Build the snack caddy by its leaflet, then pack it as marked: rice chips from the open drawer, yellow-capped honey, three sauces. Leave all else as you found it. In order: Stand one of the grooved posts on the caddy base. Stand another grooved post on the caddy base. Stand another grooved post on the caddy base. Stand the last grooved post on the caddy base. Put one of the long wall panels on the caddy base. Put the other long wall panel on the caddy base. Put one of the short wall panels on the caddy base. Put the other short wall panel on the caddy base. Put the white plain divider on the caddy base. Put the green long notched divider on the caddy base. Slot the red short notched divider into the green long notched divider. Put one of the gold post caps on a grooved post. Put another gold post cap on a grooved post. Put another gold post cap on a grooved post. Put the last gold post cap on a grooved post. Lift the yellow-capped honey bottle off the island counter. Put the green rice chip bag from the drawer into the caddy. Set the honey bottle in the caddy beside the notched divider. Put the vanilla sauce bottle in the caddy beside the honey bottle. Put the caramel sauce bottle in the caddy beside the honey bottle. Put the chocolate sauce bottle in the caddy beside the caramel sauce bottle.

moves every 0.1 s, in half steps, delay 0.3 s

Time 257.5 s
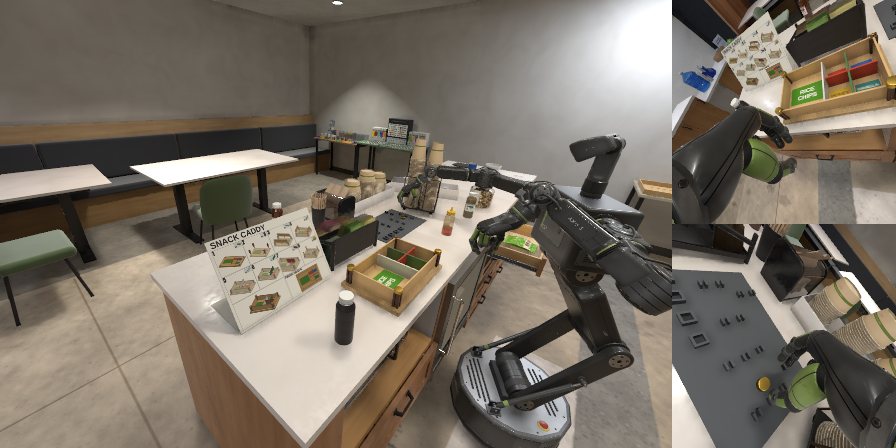C526 R606650641500600500402500518042t515518625i524575625m506576626r490540566l478540559e705598621 L621609444500600500598500480021t515471624i524436625m506435625r490460566l479460560e676590375

R501532498
R501518498
hold
hold
hold
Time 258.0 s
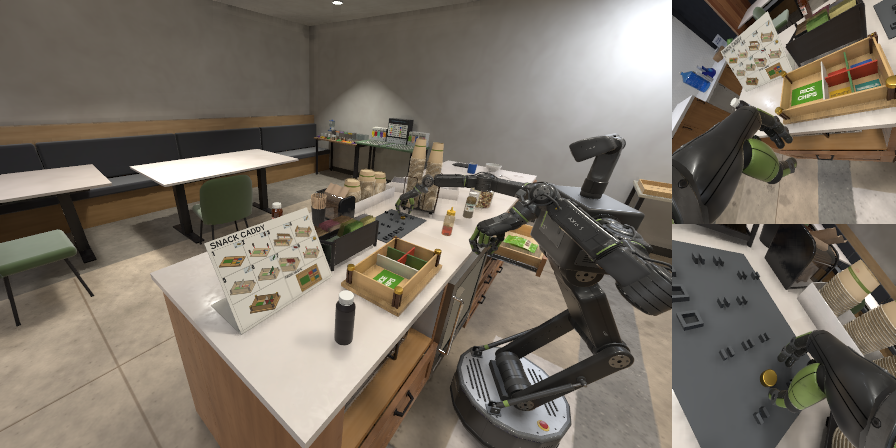C526 R606660642500600500402500518042t515518625i524575625m506576626r490540566l478540559e704603620 L621609444500600500598500480021t515471624i524436625m506435625r490460566l479460560e676590375

hold
hold
R501498498
R503498495
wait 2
R502498499
R500512500
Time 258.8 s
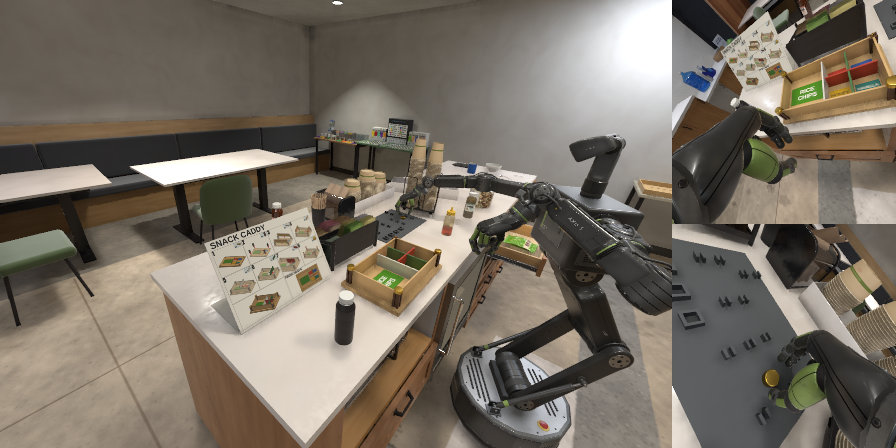C526 R606661641500600500402500518042t515518625i524575625m506576626r490540566l478540559e704603620 L621609444500600500598500480021t515471624i524436625m506435625r490460566l479460560e676590375

R499526498
R500528500499500498500
R501520502
R502512499
R502508499
hold
